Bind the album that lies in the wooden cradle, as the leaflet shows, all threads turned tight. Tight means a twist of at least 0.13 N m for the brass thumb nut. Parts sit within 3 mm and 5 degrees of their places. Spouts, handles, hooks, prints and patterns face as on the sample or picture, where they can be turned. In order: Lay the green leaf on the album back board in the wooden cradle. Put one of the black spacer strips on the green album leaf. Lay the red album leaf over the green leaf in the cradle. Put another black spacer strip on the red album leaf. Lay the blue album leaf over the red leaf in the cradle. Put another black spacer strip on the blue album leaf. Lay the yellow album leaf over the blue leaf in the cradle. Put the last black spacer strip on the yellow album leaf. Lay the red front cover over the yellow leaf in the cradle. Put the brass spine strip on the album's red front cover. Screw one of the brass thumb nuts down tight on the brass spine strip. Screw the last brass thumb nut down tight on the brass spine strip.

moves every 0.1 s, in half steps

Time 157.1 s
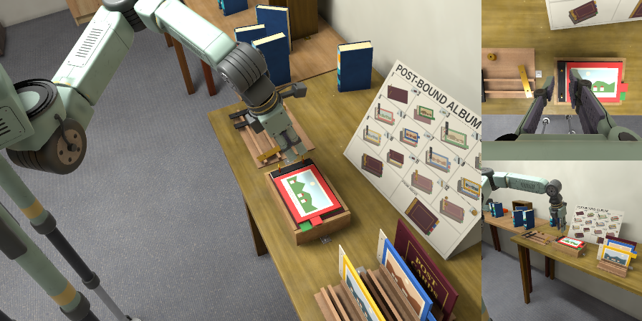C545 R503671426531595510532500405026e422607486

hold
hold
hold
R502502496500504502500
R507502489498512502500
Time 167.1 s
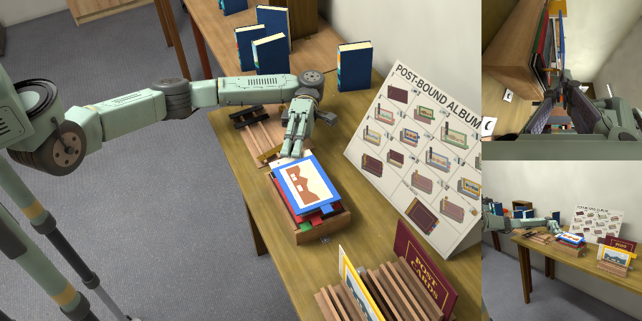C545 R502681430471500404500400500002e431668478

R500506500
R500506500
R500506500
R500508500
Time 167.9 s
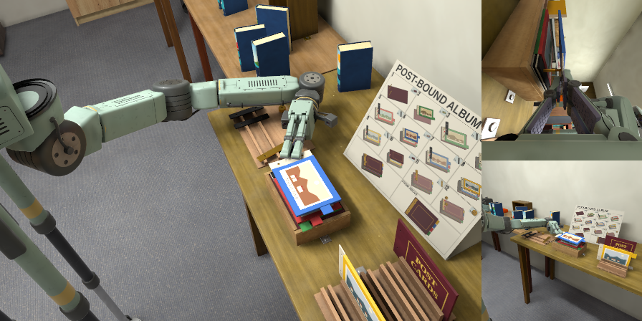C545 R502682430471499404498400502002e431669478

hold
hold
R500510500
R500506500
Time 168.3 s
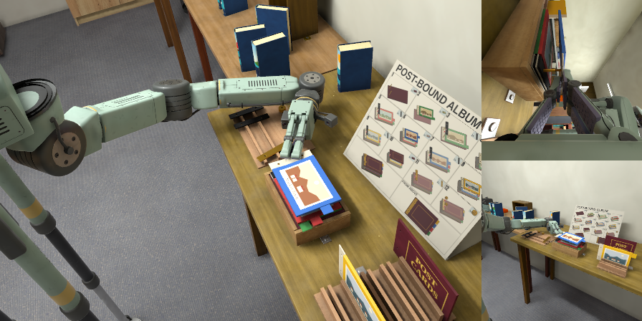C545 R502682430471499404498400501002e431669478

R500500500
R498496500
R498496498
hold
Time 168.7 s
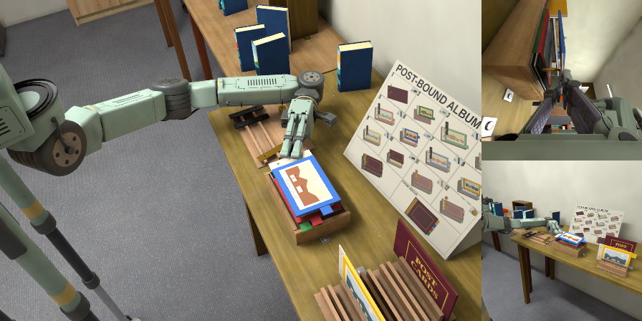C545 R502681430472500404500400500002e430669478

R500502500
R500504500
R500506500
R500508500
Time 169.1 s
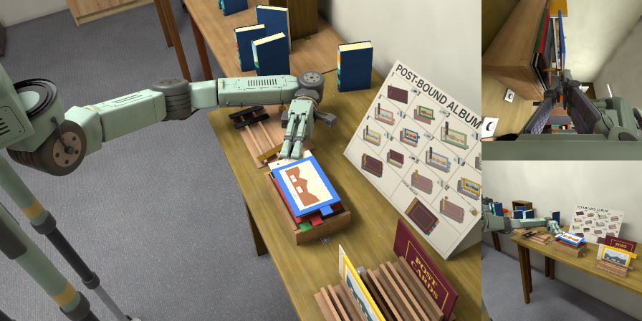C545 R502682430471500404499400501002e430669478

R500510500
R500514500
hold
R500514500
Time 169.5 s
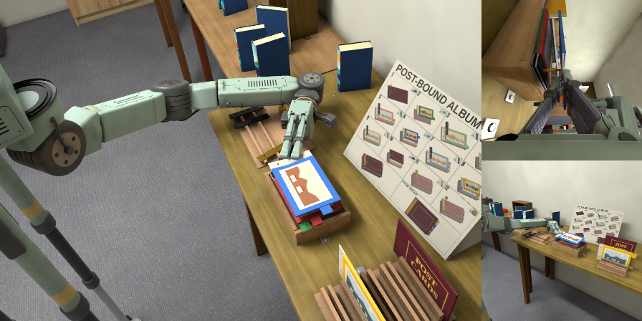C545 R502682430471499404498400502002e431669478

hold
hold
R500512500
R500508500
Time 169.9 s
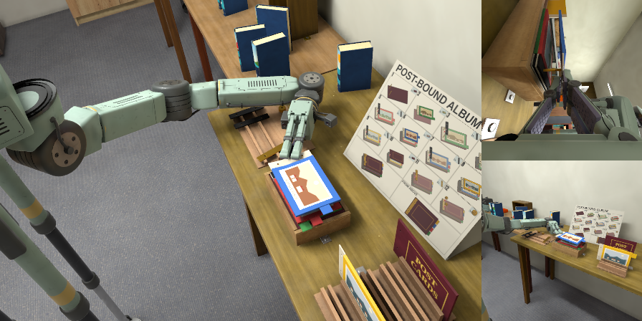C545 R502682430471499404498400502002e431669478

R500502500
R502496502
R502494502
R504496502
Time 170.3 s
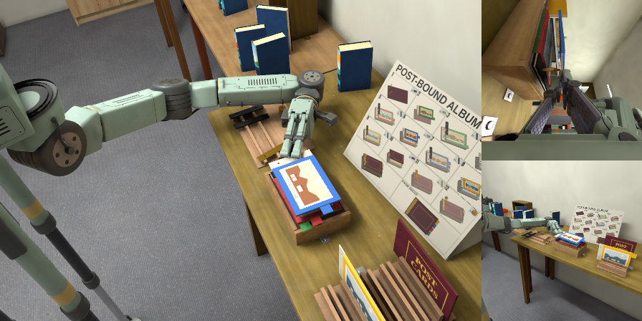C545 R502681430471500404500400500002e431668478

R502500502
R500504502e500494502
hold
R500504500
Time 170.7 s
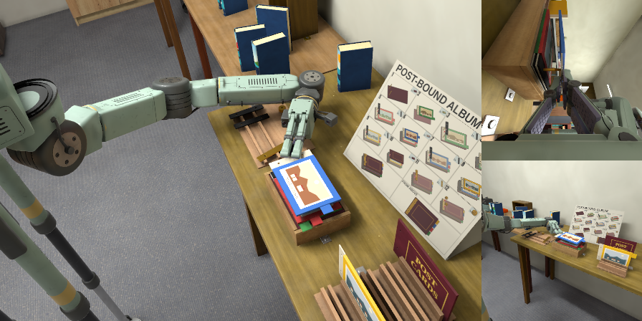C545 R502682431472500404500400500002e431668478

R502506500
R500508500
R500508500
R500508500
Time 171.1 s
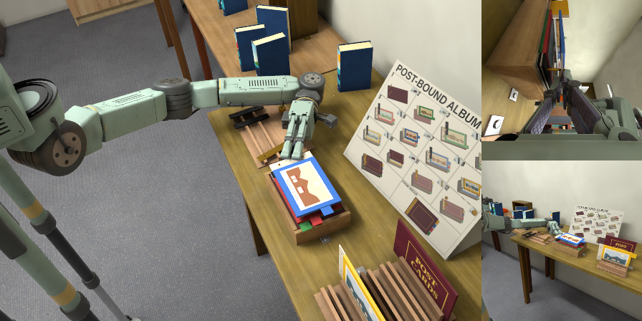C545 R502683431472500404500400500002e431668478

hold
hold
hold
R500500500500500500510
hold
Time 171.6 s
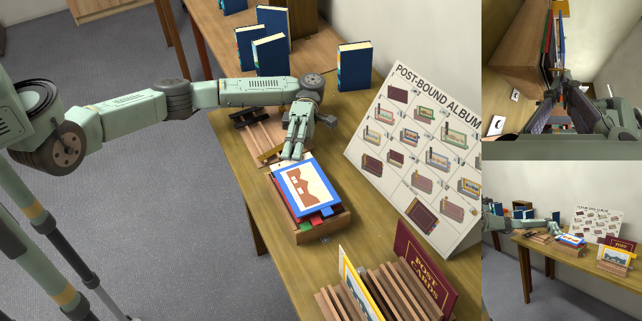C545 R502684431471500404500400500002e431668478

R500500502
R497498508
R494498513
R494500519500500500492
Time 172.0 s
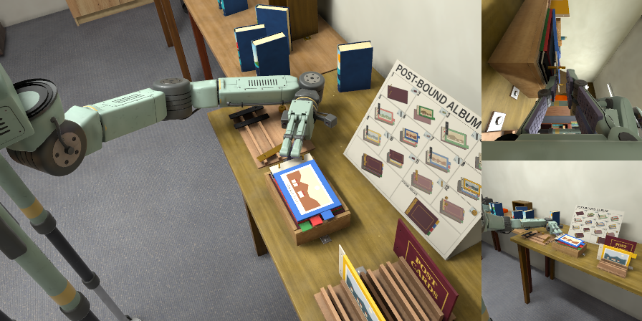C545 R502683432472500404500400500016e431668478

R496500516
R499500506
R500500496
R501502494
